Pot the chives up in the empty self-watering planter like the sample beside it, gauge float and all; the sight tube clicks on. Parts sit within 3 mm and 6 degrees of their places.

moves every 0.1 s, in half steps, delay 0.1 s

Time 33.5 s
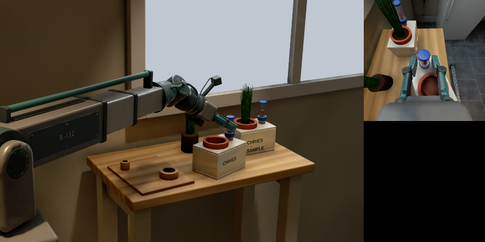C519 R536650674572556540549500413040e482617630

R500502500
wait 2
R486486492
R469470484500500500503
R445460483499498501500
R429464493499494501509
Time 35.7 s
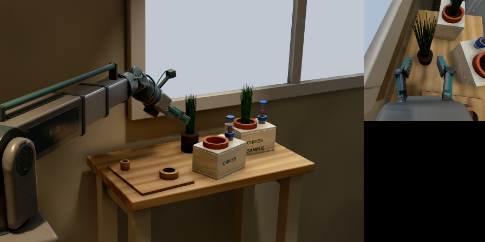C519 R499652698559563550564500423059e457615646

R539536529
R543538533500500503487
R539534532
R533526526
R520518517
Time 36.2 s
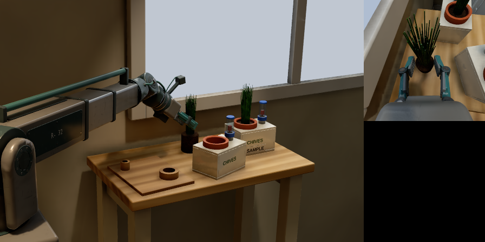C519 R507659703559564550564501423046e464620651

hold
hold
R500500500500500500481
hold
hold
hold
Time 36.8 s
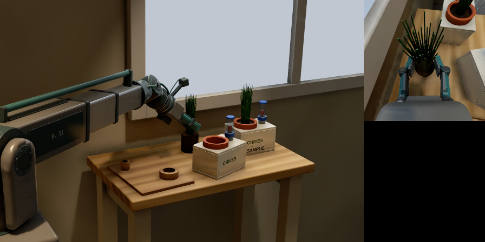C519 R509661705559564550564501423045e466622653

hold
hold
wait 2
R500476497
R504452493500502500500
R509422476500504500500
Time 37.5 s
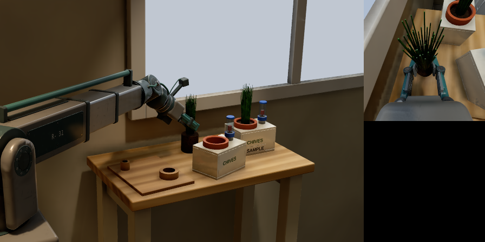C519 R509660705559564550564501423030e466622653

R518406459501506499500
R523400444501506499500
R527398434501508499500
R531402427499508499500
R534408422499510499500
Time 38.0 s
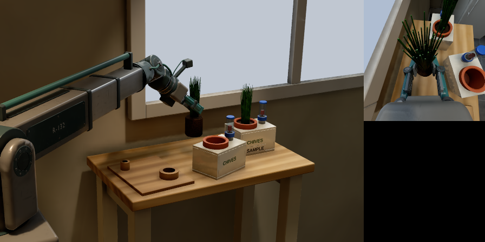C519 R512642697561564548562501421030e468606646

R538422412499510499500
R542442402500512500500
R548468393500514500500
R548488393501514499500
R542504407499512499500
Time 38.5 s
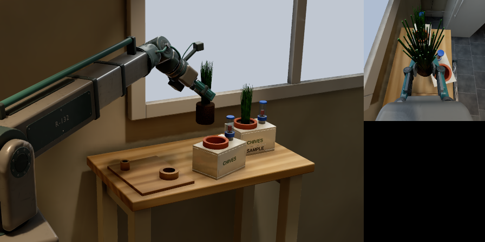C519 R520627678564564543555500417030e472593631

R533512426499510499500
R519510454
hold
hold
hold
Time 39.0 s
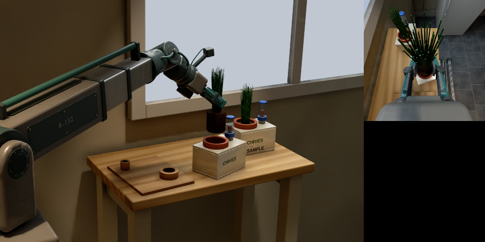C519 R526628664567564539550500413030e476595620

hold
R501518501
R500534503
R500544503
R500540503
R500538500
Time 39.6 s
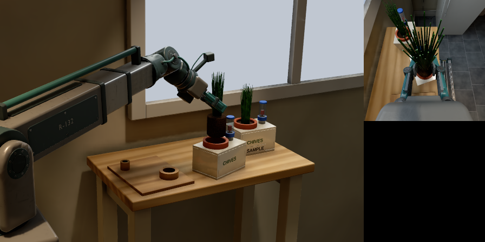C519 R527633664567563538550500413030e476598621

R500536500
R500548500
R499562499
R499570499
R499568499
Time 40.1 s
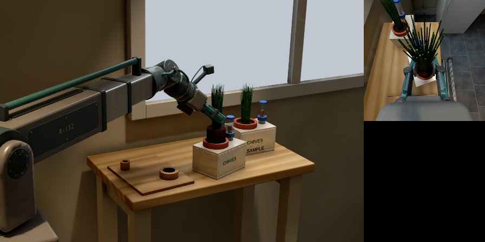C519 R527642664567563538550500413030e476606621

R500554500
R500538500
R500520500
hold
hold
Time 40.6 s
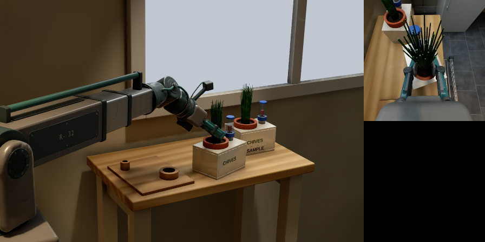C519 R527653664567563538550500413030e476615621

R500504500500500500514
hold
hold
hold
hold
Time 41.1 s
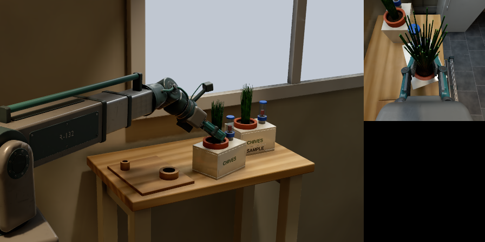C519 R527653664567563539550500413038e476616620

hold
R496498499
R480486489
R461472477500500500503
R446452467
R438436463500500500513
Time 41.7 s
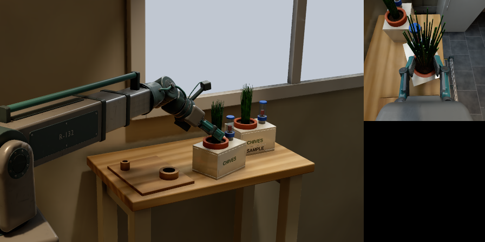C519 R525652663567563538550500413044e473614619

R441412466
R447396471500500500508
R460396478
R471412484
R484446490
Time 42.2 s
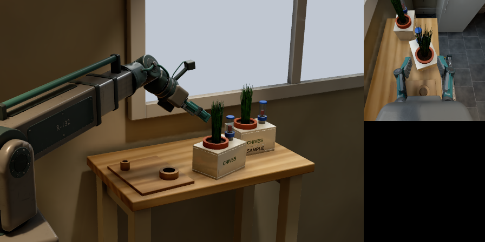C519 R512634656567563539550500413060e463599612

R493474496
hold
R500498500
hold
hold
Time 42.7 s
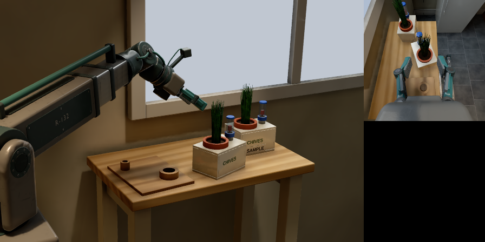C519 R510627655567563539550500413060e461594611

hold
hold
hold
hold
hold
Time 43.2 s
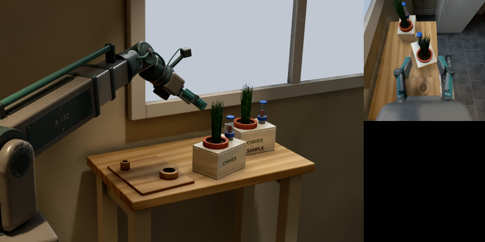C519 R510627655567563539550500413060e461594610

done
